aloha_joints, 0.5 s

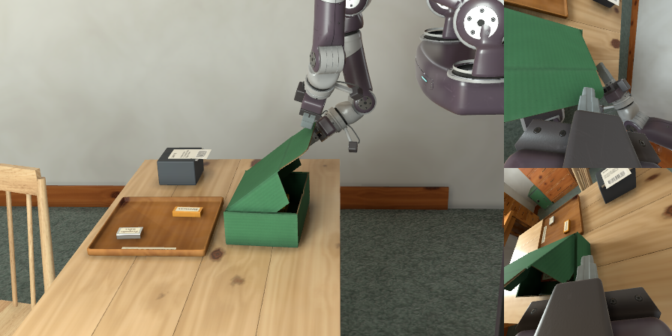R joints 12 47 75 71 -23 -68 20, 445 -190 908, 81 20 -55, -1 -93 -36, 0. L joints -22 56 -11 131 131 34 -118, 404 -56 1030, 21 -54 -81, -24 -83 50, 0. Torso joints 879. Base. Camera 373 1487 1520, 10 -93 -36, -99 -9 -5
[-0.390, 0.983, -0.186, 2.292, 2.283, 0.592, -2.059, 0.00, 0.216, 0.812, 1.305, 1.247, -0.410, -1.193, 0.341, 0.00, 0.879, 0.000, 0.000, 0.000]

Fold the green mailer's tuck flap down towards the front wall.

[-0.402, 1.002, -0.170, 2.295, 2.334, 0.616, -2.107, 0.00, 0.312, 1.083, 0.792, 1.067, -1.189, -0.792, 0.988, 0.00, 0.879, 0.000, 0.000, 0.000]
